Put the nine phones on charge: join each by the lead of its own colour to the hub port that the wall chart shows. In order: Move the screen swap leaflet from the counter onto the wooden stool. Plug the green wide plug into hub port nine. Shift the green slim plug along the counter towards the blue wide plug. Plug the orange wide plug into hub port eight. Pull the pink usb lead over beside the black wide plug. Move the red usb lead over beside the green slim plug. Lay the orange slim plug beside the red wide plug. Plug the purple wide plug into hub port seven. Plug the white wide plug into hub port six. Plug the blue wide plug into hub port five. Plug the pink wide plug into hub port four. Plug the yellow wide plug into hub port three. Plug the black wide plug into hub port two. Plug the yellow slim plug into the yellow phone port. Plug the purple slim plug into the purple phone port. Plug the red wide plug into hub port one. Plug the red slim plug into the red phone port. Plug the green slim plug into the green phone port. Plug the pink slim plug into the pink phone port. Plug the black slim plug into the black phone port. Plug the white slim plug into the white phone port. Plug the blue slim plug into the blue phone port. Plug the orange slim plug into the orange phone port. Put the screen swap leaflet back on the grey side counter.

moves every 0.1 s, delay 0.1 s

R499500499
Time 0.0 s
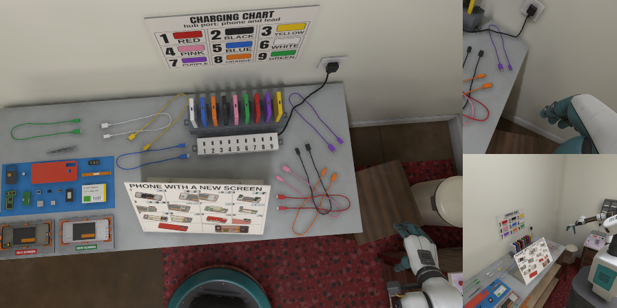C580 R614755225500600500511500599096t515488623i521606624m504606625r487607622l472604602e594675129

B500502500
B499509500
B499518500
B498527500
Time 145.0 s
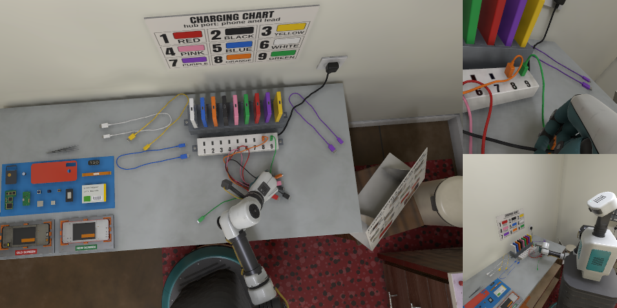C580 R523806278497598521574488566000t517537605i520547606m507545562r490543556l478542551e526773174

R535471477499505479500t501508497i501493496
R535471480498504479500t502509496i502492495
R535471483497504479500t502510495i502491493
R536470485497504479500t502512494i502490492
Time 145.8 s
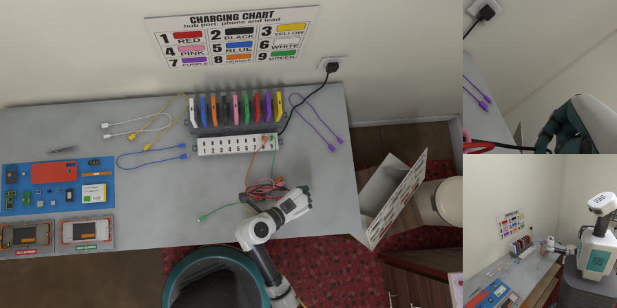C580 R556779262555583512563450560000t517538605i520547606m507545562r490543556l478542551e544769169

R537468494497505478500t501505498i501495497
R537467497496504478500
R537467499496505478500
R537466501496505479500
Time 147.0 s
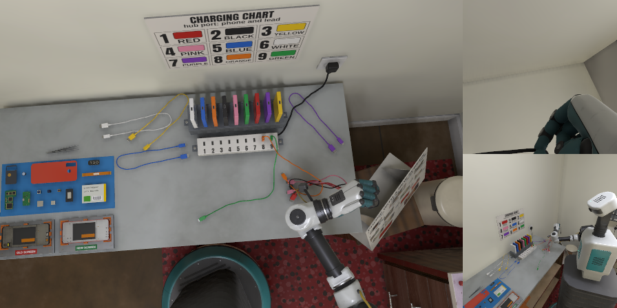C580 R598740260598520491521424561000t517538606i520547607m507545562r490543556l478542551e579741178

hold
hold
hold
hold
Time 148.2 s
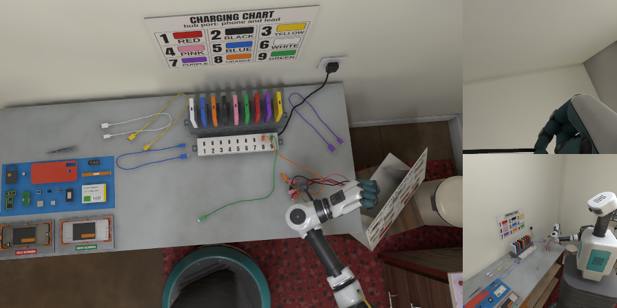C580 R598740260598519490521424561000t517538606i520547607m507545562r490543556l478542551e579742178

hold
hold
hold
hold
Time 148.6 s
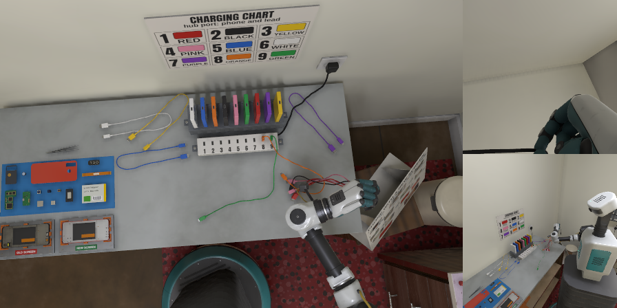C580 R598740260598519490521424561000t517538606i520547607m507545562r490543556l478542551e579742178

hold
hold
hold
hold
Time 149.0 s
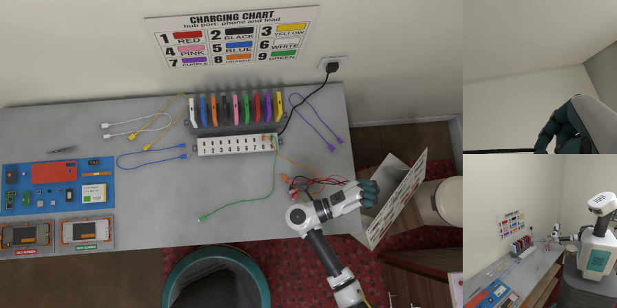C580 R598740260598519490521424561000t517538606i520547607m507545562r490543556l478542551e579742178

hold
hold
hold
hold
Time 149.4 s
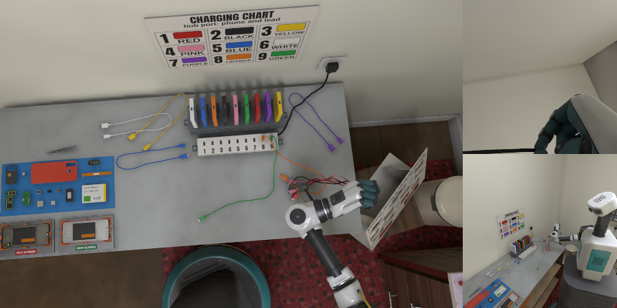C580 R598740260598519490521424561000t517538606i520547607m507545562r490543556l478542551e579742178

hold
hold
hold
hold
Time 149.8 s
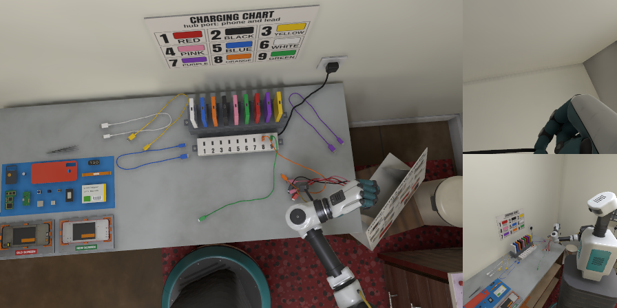C580 R598740260598519490521424561000t517538606i520547607m507545562r490543556l478542551e579742178

hold
R494491501500502500500
R489479502501504499500
R484469504502505499500
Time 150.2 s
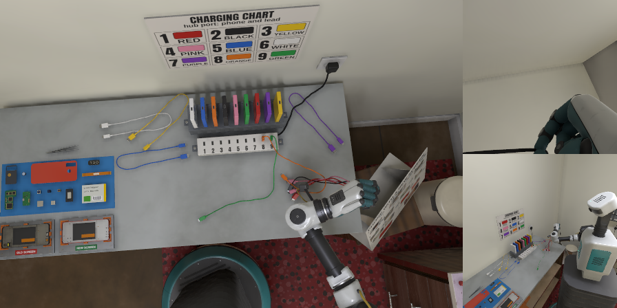C580 R597739261598519489522424561000t517538606i520547607m507545562r490543556l478542551e578742179

R481463504502506499500
R478460504501506499500
R476460503501506499500
R473462502501505499500t501507497i501494496
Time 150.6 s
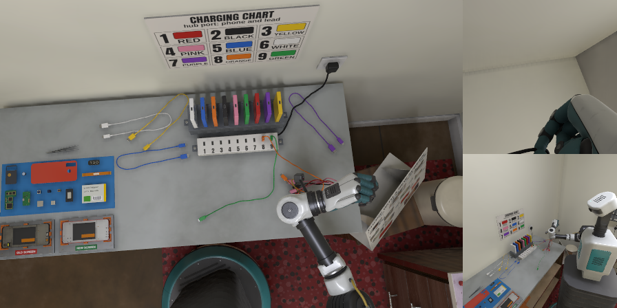C580 R589722262596518481526422557000t517538606i520547607m507545562r490543556l478542551e570746189

R470465501501504499500t502508496i502493495
R466469499501503499500t502509495i502492494
R463471498501503500500t502510495i502491493
R461474497501504500500t502512494i502490492
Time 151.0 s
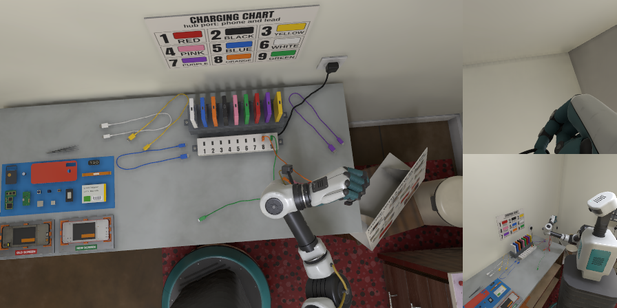C580 R578709263595518476529421555000t517538606i520547607m507545562r490543556l478542551e560750197

R460477496501504500500
R458481495500503500500
R457484493499503500500i502489492
R456489490499503500500
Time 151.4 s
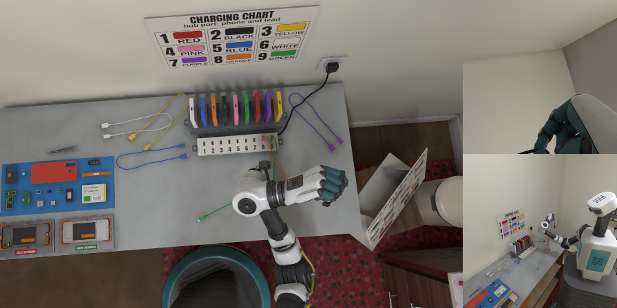C580 R561699261594519471532421552000t517538606i520547607m507545562r490543556l478542551e538755207

R456494488499503500500
R456498487499503500500
R456499487499504500500
R456500487499504501500
